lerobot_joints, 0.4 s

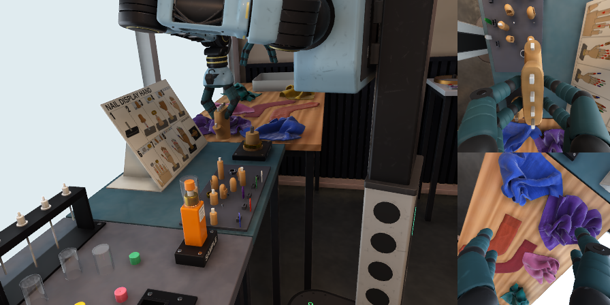R joints 95 74 -84 96 93 -101 -25, 463 -402 1117, 0 0 -100, 67 74 0, 112, tips 19 -66 131, 19 66 131, -19 66 131, -19 -66 131. L joints 102 29 -105 118 -85 77 103, 362 49 1025, -1 0 -100, 96 27 -1, 22, tips 19 18 130, 19 -21 131, -19 -20 131, -19 19 131. Torso joints 781. Base. Camera -177 860 1275, 51 -78 -36, -85 -52 -7
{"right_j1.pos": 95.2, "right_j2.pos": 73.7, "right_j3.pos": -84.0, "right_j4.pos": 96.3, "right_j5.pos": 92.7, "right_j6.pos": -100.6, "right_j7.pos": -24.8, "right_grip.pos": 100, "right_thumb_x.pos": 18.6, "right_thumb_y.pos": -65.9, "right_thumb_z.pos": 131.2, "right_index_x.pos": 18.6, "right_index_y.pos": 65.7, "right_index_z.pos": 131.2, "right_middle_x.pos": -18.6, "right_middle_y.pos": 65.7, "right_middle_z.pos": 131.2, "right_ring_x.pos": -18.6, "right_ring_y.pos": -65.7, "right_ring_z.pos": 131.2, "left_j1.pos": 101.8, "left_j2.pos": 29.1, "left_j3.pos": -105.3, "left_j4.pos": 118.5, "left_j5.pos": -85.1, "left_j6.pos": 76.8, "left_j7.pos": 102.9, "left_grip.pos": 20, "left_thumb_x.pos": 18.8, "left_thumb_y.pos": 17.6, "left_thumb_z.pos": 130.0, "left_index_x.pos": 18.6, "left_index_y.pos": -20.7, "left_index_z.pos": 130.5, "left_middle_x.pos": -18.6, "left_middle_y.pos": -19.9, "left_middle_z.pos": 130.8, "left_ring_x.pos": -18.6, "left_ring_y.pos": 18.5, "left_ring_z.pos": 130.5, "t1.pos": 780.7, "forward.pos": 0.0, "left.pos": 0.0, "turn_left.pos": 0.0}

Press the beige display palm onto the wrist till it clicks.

{"right_j1.pos": 95.3, "right_j2.pos": 73.7, "right_j3.pos": -84.0, "right_j4.pos": 96.3, "right_j5.pos": 92.8, "right_j6.pos": -100.7, "right_j7.pos": -24.7, "right_grip.pos": 100, "right_thumb_x.pos": 18.6, "right_thumb_y.pos": -65.8, "right_thumb_z.pos": 131.2, "right_index_x.pos": 18.6, "right_index_y.pos": 65.7, "right_index_z.pos": 131.2, "right_middle_x.pos": -18.6, "right_middle_y.pos": 65.7, "right_middle_z.pos": 131.2, "right_ring_x.pos": -18.6, "right_ring_y.pos": -65.7, "right_ring_z.pos": 131.2, "left_j1.pos": 99.2, "left_j2.pos": 5.9, "left_j3.pos": -101.2, "left_j4.pos": 102.1, "left_j5.pos": -82.6, "left_j6.pos": 77.7, "left_j7.pos": 109.0, "left_grip.pos": 6, "left_thumb_x.pos": 18.8, "left_thumb_y.pos": -12.4, "left_thumb_z.pos": 112.9, "left_index_x.pos": 18.6, "left_index_y.pos": 23.9, "left_index_z.pos": 99.2, "left_middle_x.pos": -18.6, "left_middle_y.pos": 26.0, "left_middle_z.pos": 97.9, "left_ring_x.pos": -18.6, "left_ring_y.pos": -25.9, "left_ring_z.pos": 99.0, "t1.pos": 780.5, "forward.pos": -0.3, "left.pos": 0.0, "turn_left.pos": 0.0}
